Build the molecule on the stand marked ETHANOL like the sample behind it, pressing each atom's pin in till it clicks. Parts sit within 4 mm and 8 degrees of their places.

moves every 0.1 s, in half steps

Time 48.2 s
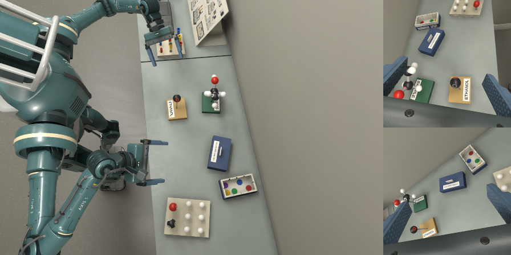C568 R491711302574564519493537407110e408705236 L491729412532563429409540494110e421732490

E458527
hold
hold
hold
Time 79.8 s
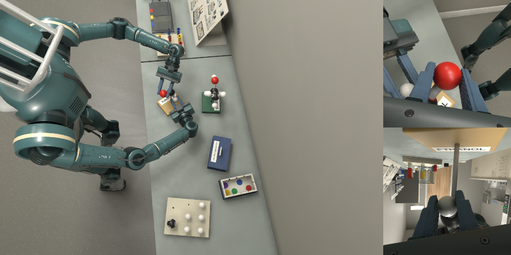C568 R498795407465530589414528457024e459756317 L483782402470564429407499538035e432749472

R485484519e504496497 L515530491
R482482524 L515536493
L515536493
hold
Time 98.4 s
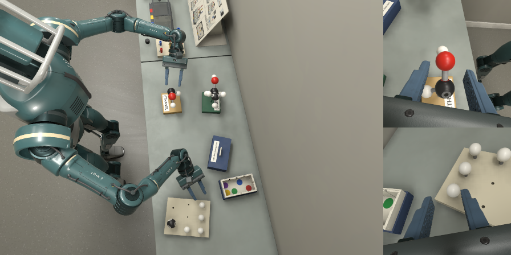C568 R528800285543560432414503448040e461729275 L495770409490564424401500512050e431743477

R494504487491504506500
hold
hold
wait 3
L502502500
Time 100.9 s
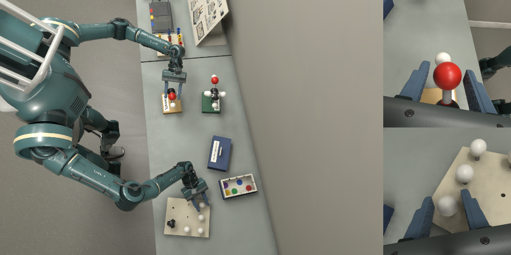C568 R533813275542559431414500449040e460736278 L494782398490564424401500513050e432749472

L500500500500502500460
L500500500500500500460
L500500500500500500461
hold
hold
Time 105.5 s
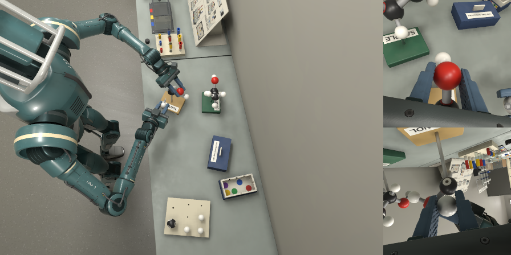C568 R486785394537532587408500539024e441761275 L506782406561564453439500421035e417753482

R510554531500502500500
R512556532498502500500
R512548532
R509530527
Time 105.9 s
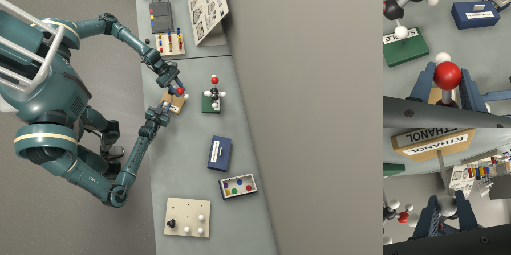C568 R489796401538533587408500540024e441767283 L506782406561564453439500421035e417753482

R508512521500502500500
R509502515
R506500513
R506498513
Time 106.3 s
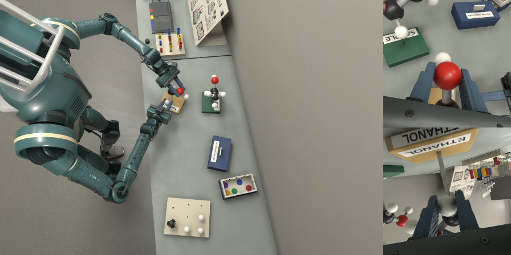C568 R491797404539533586409500541024e441769287 L506782406561564453439500421035e417753482

R506500513
R506496513
R504494509
hold
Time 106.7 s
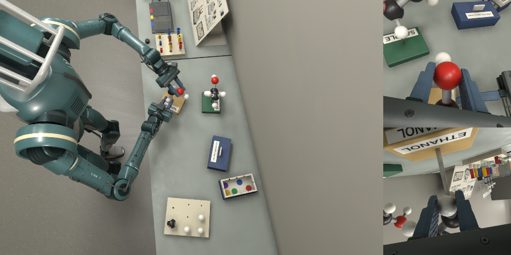C568 R492796406539533586409500541024e443769289 L506782406561564453439500421035e417753482

hold
R500498502
hold
hold
R501496504 L498504498
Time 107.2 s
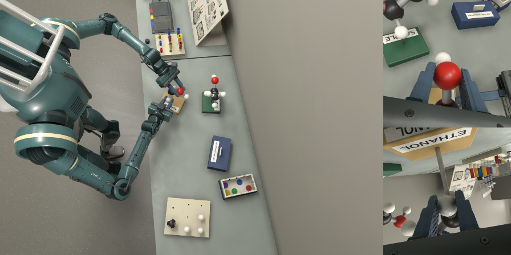C568 R492796406539533586409500541024e443769290 L506782406561564453439500421035e417753482

R504492509 L495512495
R507488515 L490520492
R508484519 L488526488
R508480523 L485532486
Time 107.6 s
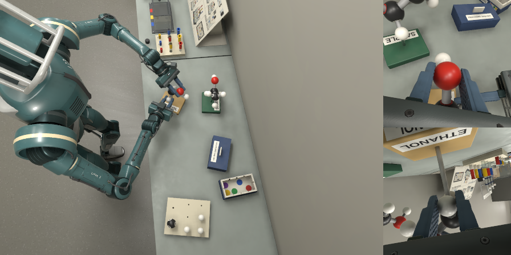C568 R492796407539534586409500541024e444768290 L506782406562562453439501421035e416753482

R511478524 L483536485
R510476523 L483536483501500508500
hold
hold
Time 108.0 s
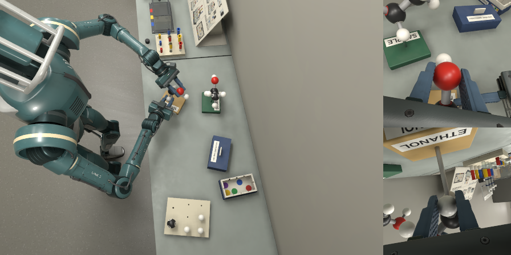C568 R492796408539535585409500541024e444768291 L506783406564562454440503420035e416754482

R507482515 L483530487
R504486509 L488522488
R503490504 L491516494
R500494498 L493508495
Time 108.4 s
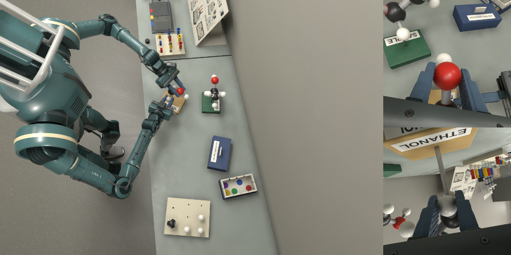C568 R492795408539534586409500541024e444768291 L506783406563563454440502420035e416754482

R499498494 L496504499
R497500492 L498500500
hold
hold
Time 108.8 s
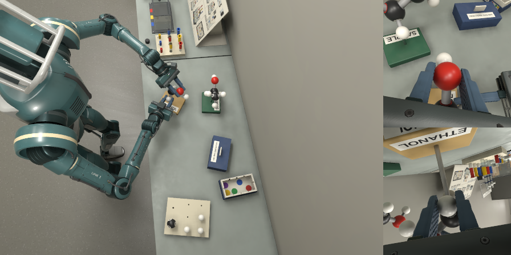C568 R492795407539533586409500541024e443769291 L506782406562564454440501420035e417754482

R501502496
R502504500500500500516
hold
L498500500
hold
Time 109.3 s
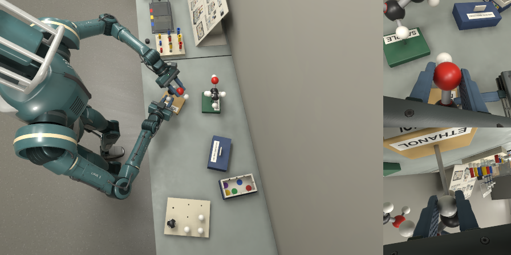C568 R492795407539533586409500541028e443768291 L506782406562564454440501420035e417753482

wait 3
R500500500
hold
hold
R497496492
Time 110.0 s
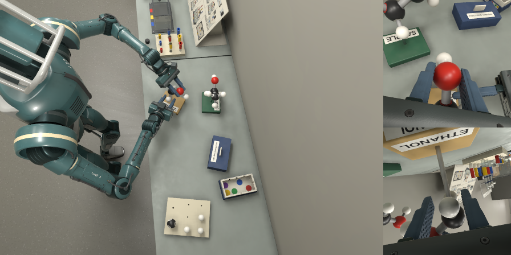C568 R492796407539533586409500541040e444768291 L506782406561564454439501420035e417753482

R493494483
R488490466
R483486452496500499513 L500500500498500502515
R490488435486502492500e491474441
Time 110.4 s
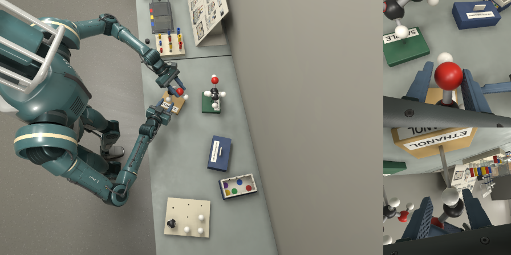C568 R490793399539534585409502541048e442767284 L506783406561564454439500420045e417753482

R500492421477502488500e494464436 L500498500
R515502406464504482500e500454435 L500498500
R528510395451504476500
R536514386442504474500 L497496505
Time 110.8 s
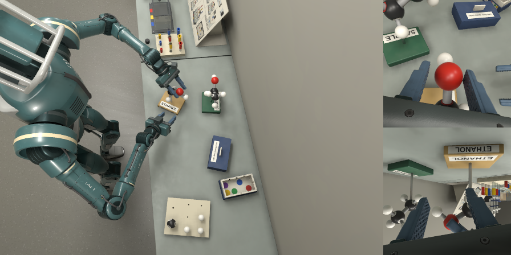C568 R493794379548551572412526540053e441758271 L505782406561564453439500420050e417753482

R536514377436502475500 L491490508
R533514370435500477500 L481480516500502500500
R528512367434498482500 L473472521500504500490
R521512362432496486500 L469472532500514500500
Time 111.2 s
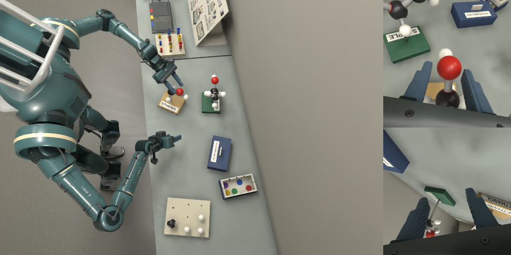C568 R500797352557570543418554520053e442745261 L501778409560564452438500422040e414750485

R517510359433494488500 L469478540500528500500
R512510364436492494500 L478490547500542500500
R508508366436492497500e486454470 L487500549500552500500
R501508364435492502500e485456472 L497508547500560500500
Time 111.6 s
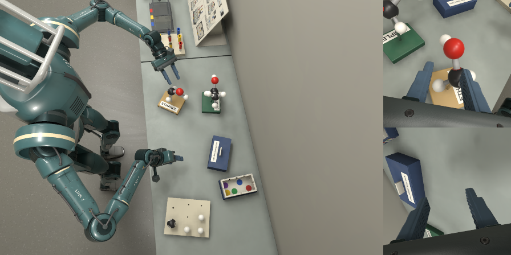C568 R502798323559580511421560488053e439734253 L497776419542565437417500445040e409742492

R496506358434490506500 L502512544500566500500
R491504353433490510500 L505516536500570500500
R489500354433490512500 L508520531500570498500
R483498355434490516500 L508526523500568498500
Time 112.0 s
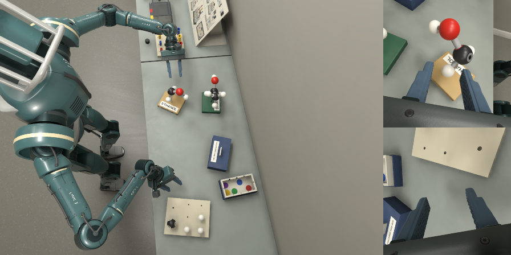C568 R500799293553581476419541458053e434728247 L499780427508564424401500490040e419744486

R480494357437490520500 L508528519500562500500
R476492370441492523500 L504522511500548500500
R475490389449494522500 L501516506502532500500
R481490418462496517500 L501512504502516500500
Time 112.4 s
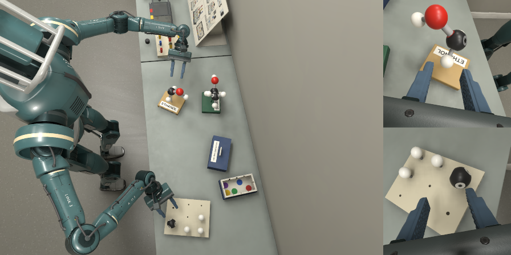C568 R495797267543573448418508443053e429724244 L500784429484564425402500521040e433743476

R486492448476498513500 L500506502
R493496475487500506500
hold
hold
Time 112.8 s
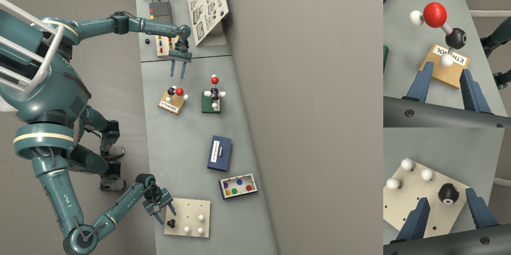C568 R493796263540571442418500443053e428724243 L500784429484564425402500521040e434743475

hold
hold
R500500500
hold
L502502500
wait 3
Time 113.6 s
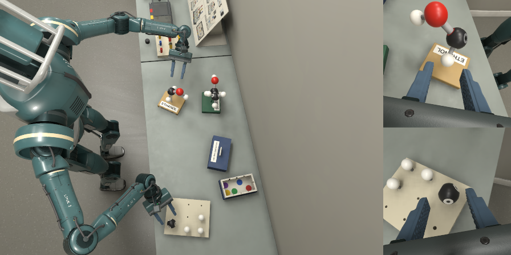C568 R493796263540571442418500443053e428724243 L500785429484564425402500521040e434743474

R503506495 L499506496
R506516491 L496514489500498500500
R510530486 L494526477
R513540481 L493534471500496500500
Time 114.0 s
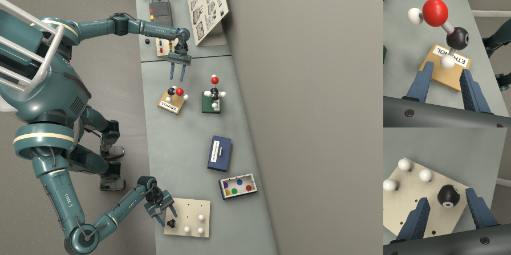C568 R495801260540571442418500443053e429725244 L499788426485564425402500520040e433744474

R514544479e514506508 L492536467500496500500
R516540479 L492534467
R515530481 L495528470
R511524484 L495522474
